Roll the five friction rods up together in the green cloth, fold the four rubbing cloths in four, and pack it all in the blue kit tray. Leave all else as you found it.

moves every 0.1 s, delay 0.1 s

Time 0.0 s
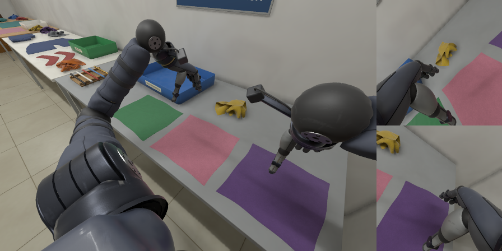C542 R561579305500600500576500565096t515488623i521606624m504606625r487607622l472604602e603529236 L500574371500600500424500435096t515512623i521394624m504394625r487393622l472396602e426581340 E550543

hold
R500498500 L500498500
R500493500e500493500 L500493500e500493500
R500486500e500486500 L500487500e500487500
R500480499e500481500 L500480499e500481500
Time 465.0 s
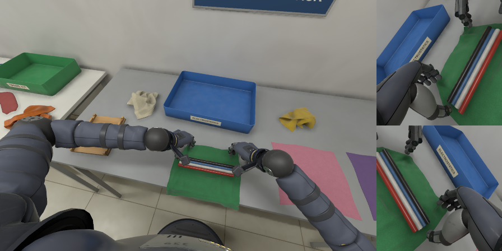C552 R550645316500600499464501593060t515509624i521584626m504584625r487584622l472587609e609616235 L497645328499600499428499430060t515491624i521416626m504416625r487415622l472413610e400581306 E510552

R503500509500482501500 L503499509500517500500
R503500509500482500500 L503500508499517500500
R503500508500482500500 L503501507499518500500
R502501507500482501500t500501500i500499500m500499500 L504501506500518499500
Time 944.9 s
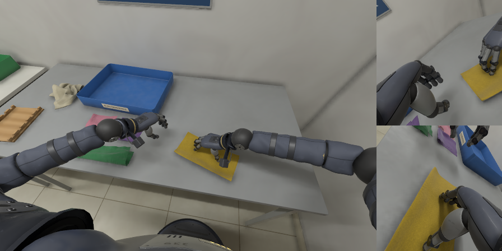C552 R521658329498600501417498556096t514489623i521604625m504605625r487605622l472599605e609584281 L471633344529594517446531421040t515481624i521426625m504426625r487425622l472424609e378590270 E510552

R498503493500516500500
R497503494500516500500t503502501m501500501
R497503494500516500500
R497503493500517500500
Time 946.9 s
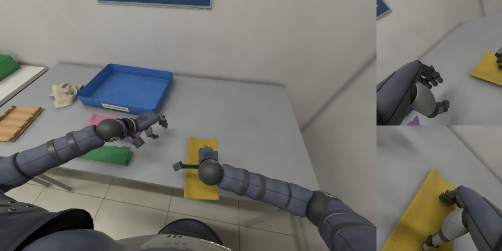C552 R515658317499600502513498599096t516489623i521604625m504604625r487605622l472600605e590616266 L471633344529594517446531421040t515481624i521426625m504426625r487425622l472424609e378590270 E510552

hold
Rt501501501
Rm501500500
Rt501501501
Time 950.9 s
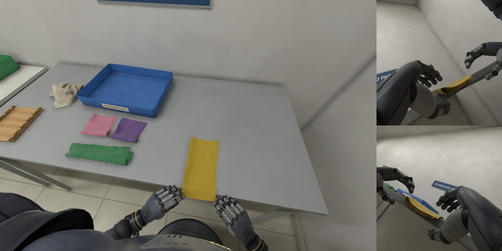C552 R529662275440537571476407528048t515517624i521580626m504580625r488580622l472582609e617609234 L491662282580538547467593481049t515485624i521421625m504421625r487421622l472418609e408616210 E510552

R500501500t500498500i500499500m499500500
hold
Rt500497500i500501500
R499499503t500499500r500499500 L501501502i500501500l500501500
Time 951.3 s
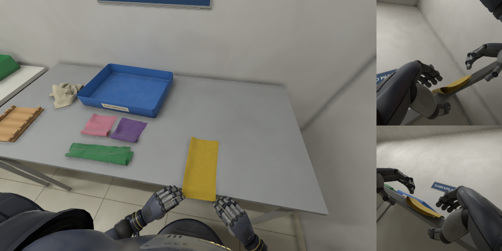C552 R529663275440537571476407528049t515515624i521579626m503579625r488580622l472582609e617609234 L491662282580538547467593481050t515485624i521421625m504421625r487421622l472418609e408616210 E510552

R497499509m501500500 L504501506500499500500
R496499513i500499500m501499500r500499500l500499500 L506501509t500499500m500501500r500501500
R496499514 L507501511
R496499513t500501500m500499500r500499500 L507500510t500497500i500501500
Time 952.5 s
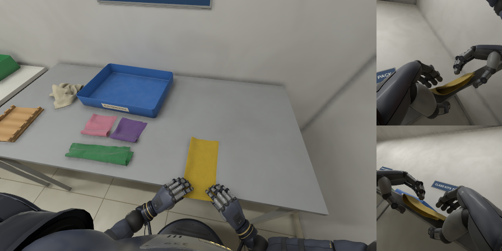C552 R523661286440537571476407528043t515518624i521575625m504577625r488576622l472578609e614611239 L500662290580538547467593481044t515482624i521424625m504423625r487424622l472422609e413621215 E510552

R500496498 L499496497t500496500i500504500
R500496498t500503500i500496500m500496500r500495500l500495500 L499496497t500497500i500505500m500505500r500505500l500505500
R500496498t500499500i500499500m500501500 L499496498m500504500
R500497498t500504499i500497499m500499500r500496500l500496500 L500497499t500497500i500505500m500505500r500505500l501504500
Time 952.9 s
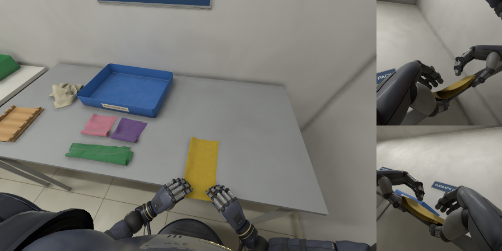C552 R523660285440537571476407528034t515522624i521571625m504572625r488571622l472572609e615610239 L499660289580538547467593481033t515477624i521430625m504429625r487429622l472428609e412620214 E510552

Rt500502500i500496500m500497500r500497500 L499498499t500497500
R500499500t500503500i500495500m500496500r500496500l500496500 Li500504500m500505500r500504500l500504500
R501499500t500502500m500496500r500497500 L499499499t500497500i500503500m500503500
R501499500t500503500i500495500m500496500r500496500l500495500 L499499498t500497500i500504500m500504500r500504500l500505500
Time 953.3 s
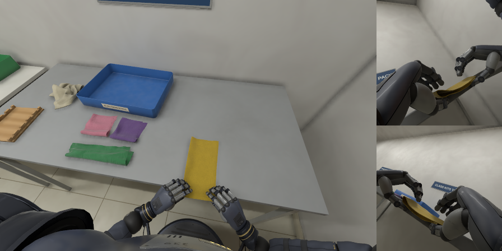C552 R523659285440538571476407528027t515525624i521566625m504569625r488566622l472568609e615610238 L499659288580538547467593481025t515474624i521435625m504435625r487434622l472432609e412620213 E510552

R501499499t500503500m500496500r500497500 L499499498t500497500i500503500m500503500
Ri500496500m500496500r500497500 L499499499t499497500i500503500m500503500r500503500l500503500
R500499499t499503500i500498500m500496500 L499499499t499497500
R500500499t499503500i500498500m500496500r500498500l500498500 L499500499t500496500i500502500m500502500r500502500l500502500
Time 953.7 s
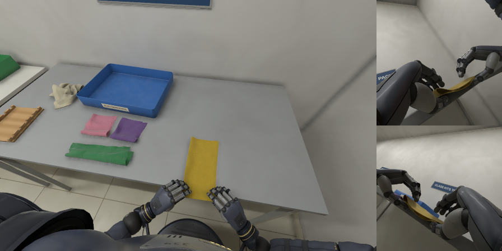C552 R523659285440537571476407528019t515528624i521561625m504564625r488562622l472565609e615609238 L499659288580538547467593481017t515471624i521438625m504438625r487437622l472436609e411620213 E510552

R501500498t500504500m500497500 L499501499t500496500
Rt500504500 L499501499t500497499i500502499r500506500l500506500
Rt500502500i500498500r500494500l501495500 Lt500499500i500501500r500501500l501500500
Rt501506498i500495498m500498499r500494500l501494500 Lt500496499i500503499m500501499r500505500l500504500
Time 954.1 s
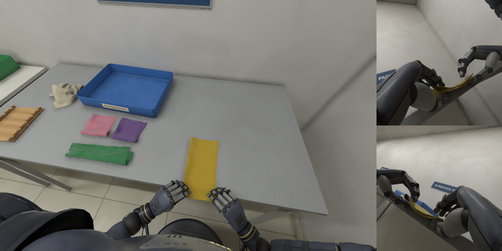C552 R523659284440537571476407528013t515533624i521560625m504561625r488560622l472562609e616609238 L498659287580538547467593481012t515467624i521440625m504440625r487441622l472440609e411619213 E510552

Rt500503500i500495500m500496500r500495500 Lt501490498i500505499m500503499
Rt500502501r500495500l500495500 Lt502485495i499508497m500504498
Ri500498501m500496501r500495500l500495500 Lt501488496m500504499l500502500
Rt500503500i500495500m500496500r500494500l500495500 Li500505499r500502500l500502500
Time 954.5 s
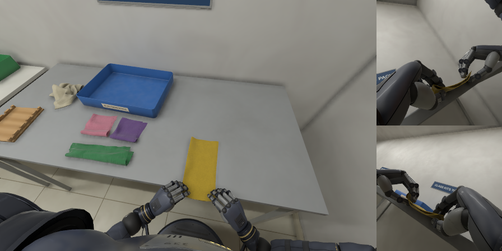C552 R523659284440537571476407528005t515535624i521555626m504557625r488552622l472554609e616609238 L498659287580538547467593481000t516459622i520444624m504443624r487445622l472443609e411619212 E510552

Rt500505500i500495500m500495500r500494500l500495500 Lm500502500
Rt500505500i500494499m500495500l500496500 Lt501492497i500506498m500503499
Rt500506500i500493498m500495500 Lt501491497i499507498r500502500l500502500
Rt500507499m500494499
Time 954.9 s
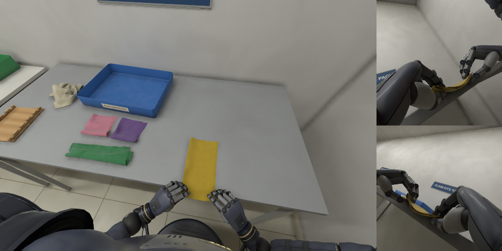C552 R523659284440537571476407528001t515536626i521552626m504552626r487548622l472549609e616609238 L498659287580538547467593481000t516458622i521445624m504444624r487447622l472445609e411619213 E510552

Rt500508498m500498499 Lt501490497
R500501500t501516495i499491497m500496498 Lm500503499
Rt502522492i498488495m500494497 Li500508497m500504499r500501500l501501500
Rt502523492i498487495 Lt501489496
hold
Lr500501500l500501500
Lm501504499
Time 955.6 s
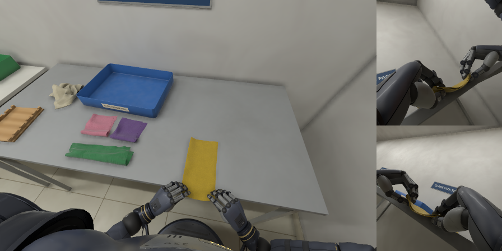C552 R523659284440537571476407528000t515538626i521552626m503552626r487547622l472549609e615609238 L498659287580538547467593481000t516458623i521445625m504445624r487449622l473447609e411619213 E510552

R500501500499500499500m501493497
hold
Ri498486495 Li500509497
L500499500
R501497502498500500500 L500495502499500500500i499509497
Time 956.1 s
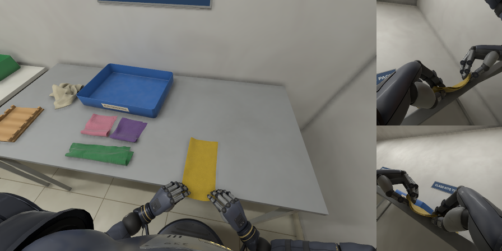C552 R523659284440538571475407529000t515538626i520551626m504551626r487547622l472549609e616609238 L498659287580538547467593481000t516458623i521445625m504445625r487449622l473448609e411619213 E510552

R501491505497500500500 L500490504497499501500r501501500l500501500
R501487507495501499500 L501485506496499502500t501488495
R501484508494502499500 L502482508495499503500
R502482509493502499500e512485502 L502482509493499504500
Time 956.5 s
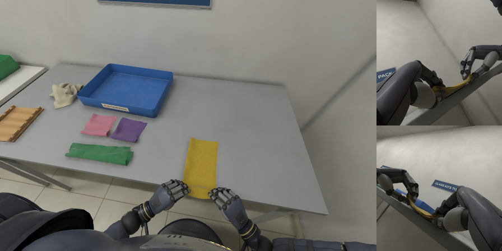C552 R523655286441542569475409534000t514538626i520551626m504551626r488547622l472549609e619605238 L499654289578542546466591476000t516458623i521445625m504446625r488450622l472448609e407617212 E510552

R502482511491502499500 L501482510492498504500
R502484512490502499500 L502483512491498504500
R501484513490502499500 L503484512491498504500
R501486513489502498500 L502486512491498505500
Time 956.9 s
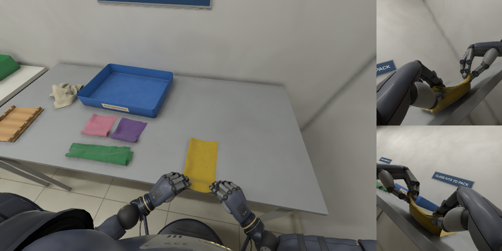C552 R524648291444552564474415547000t514538626i520551626m504551626r488547622l472549609e624599238 L500647294574552542461585464000t516458623i521445625m504445625r488450622l472448609e402615215 E510552

R502487513489502498500 L502488513490498505500
R502489512489502499500 L502489513490498505500
R502490513490502499500 L502489513491498505500
R502491513490502499500 L503490513491498505500m500504498
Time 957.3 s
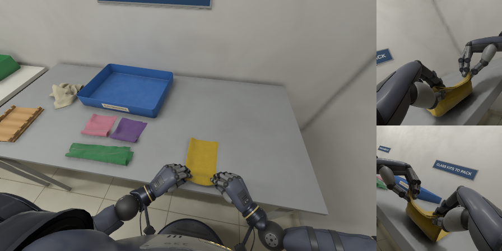C552 R525643296447564556474425561000t514538626i520551626m504551626r488547622l472549609e627595238 L500643299569563536456575451000t516458623i521445625m504445625r488450622l472448609e395614224 E510552

R502491513489502499500 L503491513490498505500
R502491513489502498500 L502492513490498505500
R501492513489502498500 L502492513490498505500
R502493513489502499500 L502492513491498505500
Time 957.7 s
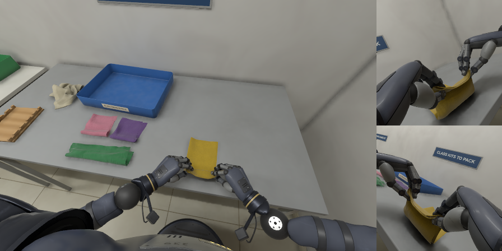C552 R526640301450573546474436573000t514538626i520551626m504551626r488547622l472549609e628591241 L501639305563573527453564439000t516458623i521445625m504446625r488450622l473448609e391612239 E510552

R502493513489502499500 L502493513491499505500
R502493513489502498500 L502493513490499505500e495493538
R502494513489502498500 L502494513490498505500e498494537
R502495514489502499500 L503495513490498505500
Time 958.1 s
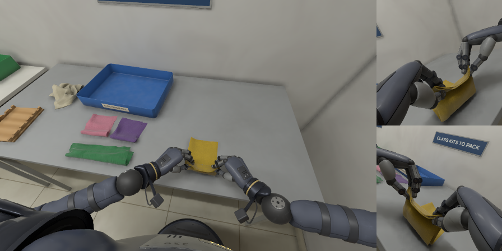C552 R526637307453581535475450583000t514538626i520551626m504551626r488547622l472549609e629586248 L502636310557581518450551430000t516458623i521445625m504446625r488450622l473448609e389610254 E510552

R502496513489502499500 L503496514491498505500
R502497513489502498500e498484522 L502497514491498505500
R502499513489502498500e498482523 L502498513490498505500
R502500514489502498500 L502499513490499505500
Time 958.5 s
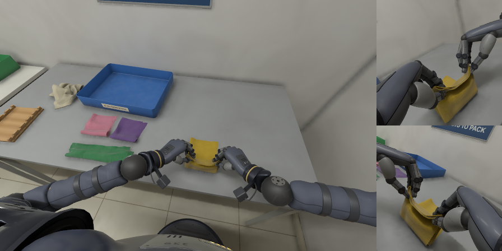C552 R527635312455587523477464590000t514538626i520551626m504551626r488547622l472549609e628580257 L503635315550586507449536422000t516458623i521445625m504446625r488450622l473448609e391609267 E510552

R502501514489502498500 L503500514491499505500
R502502514489502498500 L503501514491498505500
R502503513489502499500 L503502514490498505500
R503504514489502499500 L502504514490498505500
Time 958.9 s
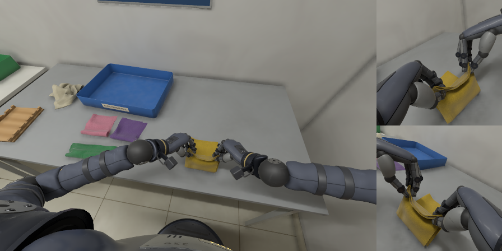C552 R528636318458590509479480596000t514538626i520551626m504551626r488547622l472549609e626574265 L504636321544590495449520416000t516458623i521445625m504446625r488450622l473448609e395608277 E510552

R503505514489502498500 L502505514491498506500
R502505514489502498500 L502506514491498506500
R502506514489502498500 L503506515490498505500
R502506515489502498500 L503506515490498505500
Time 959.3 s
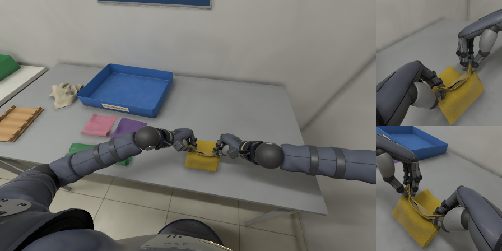C552 R529639323460591495481497598000t514538626i520551626m504551626r488547622l472549609e623567273 L505638327537591483451504413000t516458623i521445625m504446625r488450622l473448609e401608285 E510552

R502507515489502498500e486482522 L503506516491498505500
R503508516489502498500e485480522 L502507516491498505500
R503509516489502499500 L503508516491499505500
R503510516489502499500 L503510516491499505500
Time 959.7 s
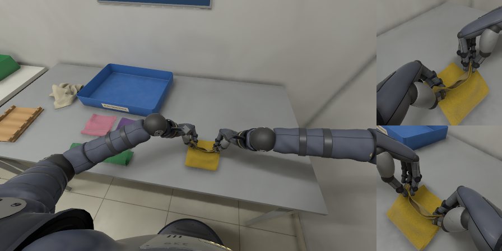C552 R530642330462590481484513598000t514538626i520551626m504551626r488547622l472549609e616559283 L506641333531590471453487412000t516458623i521445625m504446625r488450622l473448609e408607292 E510552

R503511516490502498500 L503511517491498505500
R503512516491502498500 L502512517491498505500
R503513516491502498500 L502512516492498504500
R502513516492502499500 L503513515493498504500
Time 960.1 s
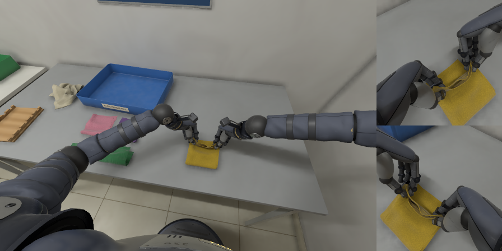C552 R531647336463588469487528595000t514538626i520551626m504551626r488547622l472549609e608556290 L507646340525587459457472414000t516458622i521445625m504446625r488450622l473448609e416606298 E510552

R502513514493501499500 L502513514494499504500
R502510510495501499500e490505507 L502510511496500502500
R501506506497500499500e493503505 L501507507498499501500e506498505
R501503502e497502502 Le502497502
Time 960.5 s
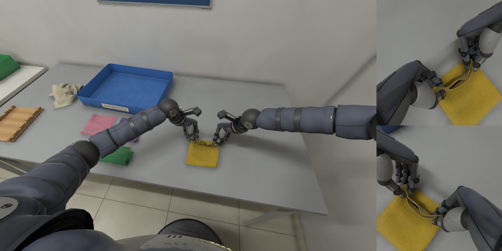C552 R531651341463585462490537592000t514538626i520551626m504551626r488547622l472549609e603558293 L508651345523585452459463416000t516458622i521445625m504446625r488450622l473448609e421605301 E510552

R500500500500500500500 L499500501
hold
hold
hold
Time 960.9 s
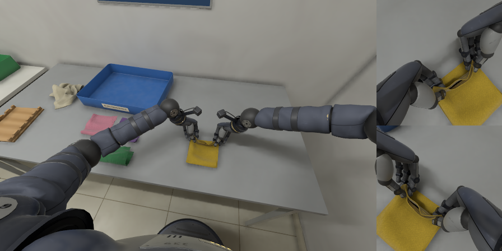C552 R532652342463585461489537592000t514538626i520551626m504551626r488547622l472549609e603559294 L508652346523585452460463416000t516458622i521445625m504446625r488450622l473448609e421606301 E510552

R501501501 L499500502
R502501502 L499501503
R503501503 L499501504
R504500503 L499500504
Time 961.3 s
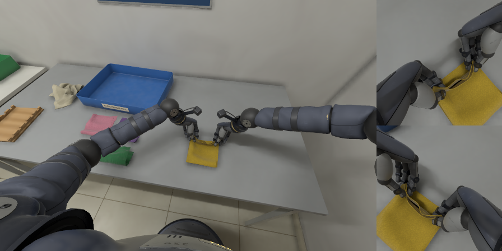C552 R532653343463585461489537592000t514538626i520551626m504551626r488547622l472549609e603560293 L508652346523585452460463416000t516458622i521445625m504446625r488450622l473448609e421606302 E510552

R503500502
L498500501
hold
hold
R501500500504501500500i500487495 L499500501504500499500
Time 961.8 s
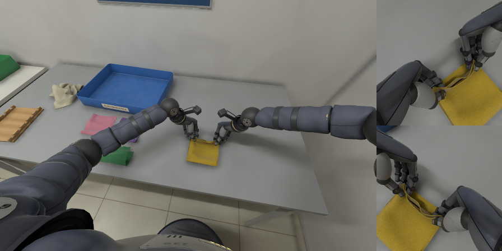C552 R532653343463585461489537592000t514538626i520551626m504551626r488547622l472549609e603560293 L508652347523585452460463416000t516458622i521445625m504446625r488450622l473448609e422606302 E510552

R501501500509502500500t502517494i500490497m500496497r500502500l500502500e506498496 L500500502508499497500t500493497i500506497m500501499r499498500l500497500
R501501500511502500500t501504497i501502499m500504498r500508500l499510501 L500499502510499496500t499502500i500500499m500497500r499493500l500494500
R501500499511501501500t500502499m500503499l499506500 L500499502510499496500t499508502i500496500m500494501r500492500l500490500
R500500500511501501500t500492499i500510499m501511500r500515501l500513500 L501500502510499496500t499512502i500492500m500491501r500489500l500493500
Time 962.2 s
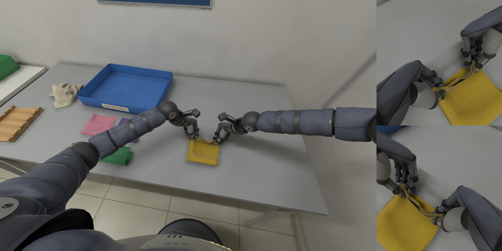C552 R533653344462589473491526596000t515538625i521553626m504553625r488551622l472555610e607560291 L508652348527589462460475412000t516459623i521444625m504444625r487446622l473444609e418607298 E510552

R500500501511502501500t500496500i500506500m501506500r500505500l501505499 L501500502510499496500i500494501m500494501r500493500l500493500
R500501500510502501500t500491500i500510500m500508500r500508499l500507500 L500501502510498496500i500496500m500496500r500494500l500494500
R501501500511501501500t500497500i500503500m500503500r500503499l500504500 L499502501510498495500t500503500i500498500m500498500
R502501500511501501500t500496500i500503500m500503500r500505500l500505500 L498503500510499495500t500501500
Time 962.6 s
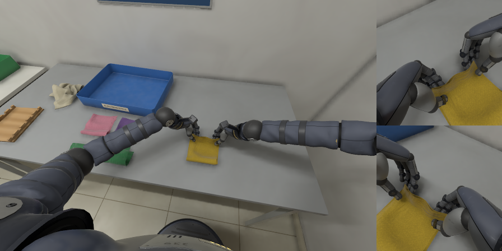C552 R533653345460591488493510599016t515532625i521563625m504562625r488562622l472563609e612569285 L508653350533591476461491409018t515470624i521437625m504437625r487436622l472435609e414610293 E510552

R503501501511502500500m500502500 L497502501510499496500t500501500m500499500r500499500l500499500
R502500502511502500500 L498502502509498496500l500499500
R503501503511501501500 L499502504509498496500
R502501505508500501500 L500501505507499497500
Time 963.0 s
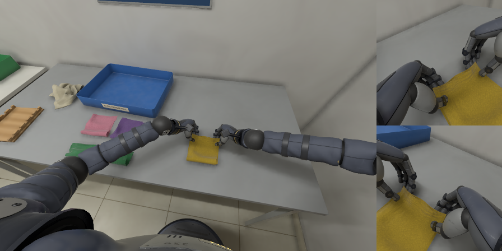C552 R534654346460591504496493600020t515529624i521564625m504565625r488565622l472567609e615579277 L508654351539591490462506408020t515471624i521436625m504435625r487435622l472433609e412613288 E510552

R502500506505500500500t500499500i500501500l500501500 L501500506505500498500t500501500i500499500r500499500
R501499507504500500500 L502500507503500498500
R501501507503500500500 L501500508503500498500
R501500507502500500500 L501500508
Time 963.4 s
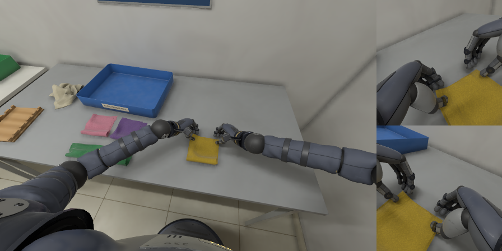C552 R535654349459591511496486599021t515529624i521565625m504565625r488565622l472568609e615582276 L508654354542591497463514408021t515472624i521435625m504435625r487434622l472433609e412613287 E510552

R501499507502500500500 L501500506502500499500
L501500503
L500500501
R500500500
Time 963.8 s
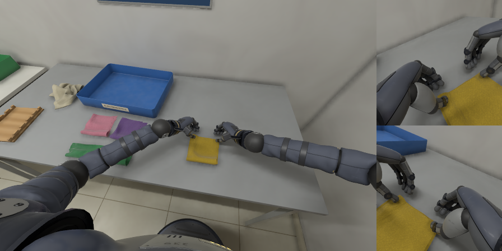C552 R535654351459590513496483599021t515529624i521565625m504565625r488565622l472568609e615582276 L508654356543590499463517409022t515472624i521435625m504435625r487434622l472433609e413613287 E510552

hold
R500499500 L500499500
R502494502501500501500 L499493503
R505488504t500499500i500501500m500502500r500502500l500501500e505489501 L497487505t500501500i500499500m500498500r500499500l500498500
R509481501502499498500 L493483504501500502500
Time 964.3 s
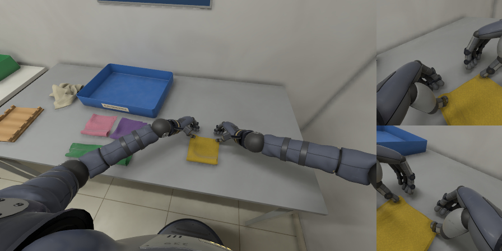C552 R536652352459590514496483598021t515528624i521565625m504565625r488565622l472568609e616581276 L508652357544590499463517409022t515472624i521435625m504435625r487434622l472433609e412612289 E510552

R512477498502497496500t500498500i500502500m500502500r500502500l500502500 L490482502501500504500t500502500i500498500m500498500r500498500l500498500
R514477494503496495500 L489482500502500505500
R515478491503496495500t500497500i500502500m500502500r500502500l501502500 L489485498502501505500t500502500i500498500m500498500r500498500l500498500
R516481487503496495500 L489487497501501505500t500502500
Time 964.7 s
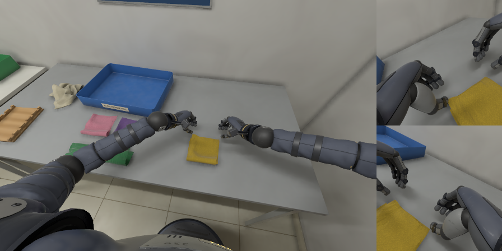C552 R541643351463592516491479597026t514527624i521567625m504567625r488568622l472570609e621572273 L504644358538592501462517409026t515474624i521433625m504433625r487432622l472430609e409609290 E510552

R516482485503495495500t501498500i500502500m500502500r500502500l500502500 L488489496501501505500t500502500i500498500m500498500r500498500l500497500
R515484483503496495500r500502500l500502500 L489491493501501505500l500498500
R514487481502496495500t500498500i500502500m500502500r500502500l500502500 L488492492501501504500t500502500i500498500m500498500r500498500l500498500
R514490479502496495500e513485482 L489494490501501504500
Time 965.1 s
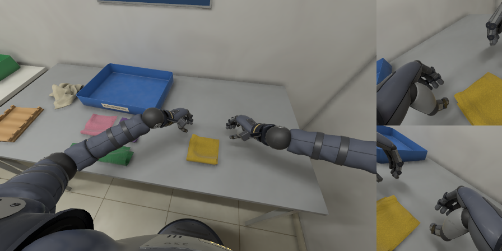C552 R548635344469593518483476595030t515524624i521569625m504569625r488570622l473572609e628565266 L499640356531595502460515410030t515476624i521430625m504431625r487430622l472428609e404606290 E510552

R514491478502497496500t500498500i500502500m500502500r500502500l500502500 L489496489501501504500t500502500i500498500m500498500r500498500l500498500
R514493476502497496500r500501500 L489497488500501504500l500499500
R513494477502497496500 L489498488500500503500
R509496482 L492499490501500502500
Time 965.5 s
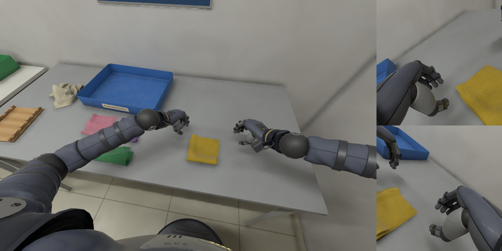C552 R555632334475595520477474594034t515522624i521571625m504572625r487572622l473574609e633562256 L493638351526597503458514410034t515477624i521428625m504429626r487428622l472426609e400604288 E510552

R506498488500499499500 L495500494
R503500495500499499500 L498500498
R501500499 L499500500
hold
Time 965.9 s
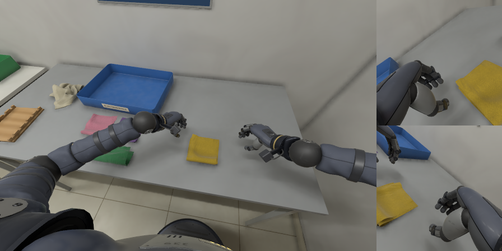C552 R557631330476595521475473593034t515522624i521572625m504572625r487572622l473574609e635561253 L492638349525597504458514411034t515478624i521428625m504428626r487428622l472426609e398604287 E510552

hold
R493501501499501499500t500499500r500501500 L496497499500500501500
R485504504497503497500i500501500m500501500l500501500 L492495498501501501500e492492500
R478506506496504496500t500499500 L488494498502501501500e488490498
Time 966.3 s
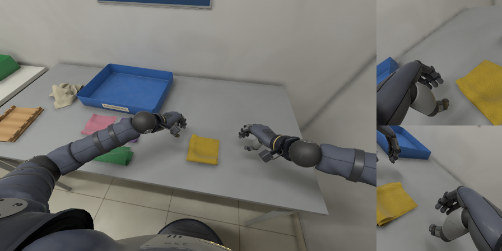C552 R555631330477595520475475594035t515522624i521572625m504572625r487572622l473574609e633562257 L490637349524597504457514411034t515478624i521428625m504428626r487428622l472426609e396602287 E510552

R475508507495504496500t500499500i500501500m500501500r500501500l500502500e483504534 L486493498503501501500i500501500m500501500r500501500
R474510506495505495500t500499500i500501500m500501500l500501500e480502537 L485492498503501501500
R475511506495505495500t500498500i500501500m500501500r500501500l500501500e477505536 L485492497503501501500t500499500l500501500
R476513506494505495500m500501500 L485492497503501501500
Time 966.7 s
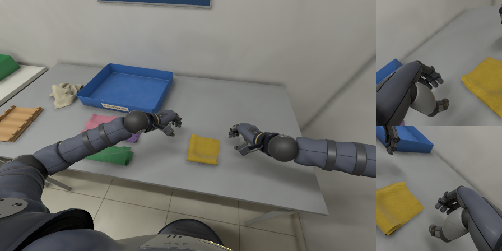C552 R545635333485598514481483597037t515521624i521573625m504573625r487574622l472576609e625563272 L484634348523597508456517412033t515478624i521429625m504429626r487428622l472426609e391598284 E510552

R477514505494505495500i500501500m500501500r500501500l500501500 L485492497503501501500m500501500r500501500
R477514505495504495500 L484491497503501501500i500501500
R477516505496504495500 L483491497503501501500i500501500l500501500
R479518505497503496500 L484491497503501501500
